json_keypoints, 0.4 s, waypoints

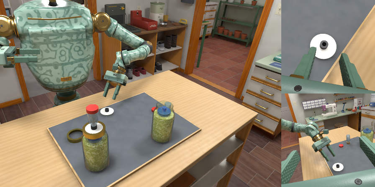R 399 -121 1179, 11 99 -7, 99 -10 10, 110. L 416 170 935, 42 -52 -74, -77 -64 0, 44. Base. Camera 1274 -95 1482, -77 39 -51, 43 90 4
{"right": {"points": [385.8, -240.3, 1187.6, 334.4, -114.7, 1173.1, 463.1, -127.9, 1185.5]}, "left": {"points": [365.7, 232.1, 1024.3, 391.8, 149.8, 935.1, 440.8, 190.2, 934.8]}, "base": [0.0, 0.0, 0.000]}

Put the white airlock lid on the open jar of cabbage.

{"right": {"points": [386.0, -240.4, 1187.4, 334.7, -114.8, 1172.9, 463.4, -128.0, 1185.4]}, "left": {"points": [398.0, 207.8, 977.3, 424.0, 125.6, 888.1, 473.0, 166.0, 887.7]}, "base": [-0.1, -0.2, 0.000]}
